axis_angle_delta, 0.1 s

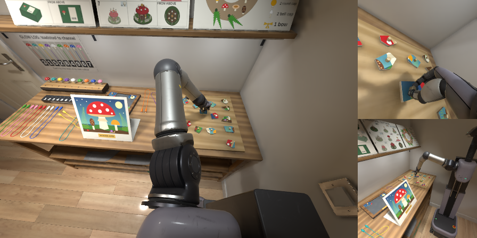R -69 -642 64, 0 1 -100, -74 -67 0, 1, tips 13 30 104, 13 51 105, 6 38 54, -8 35 49. Base. Head -85 52. Camera 51 -77 681, 6 -61 -79, -100 -9 0

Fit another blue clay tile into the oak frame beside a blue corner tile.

position: 0.2 -0.1 0.0; rotation: 0.12 0.98 0.17 0.2; gripper: 0.0; thumb: 0.1 0.8 -0.3; index: 0.1 -0.6 -0.2; middle: 0.0 0.0 0.0; ring: 0.0 0.0 0.0
base: 2.4 -0.4 0.0
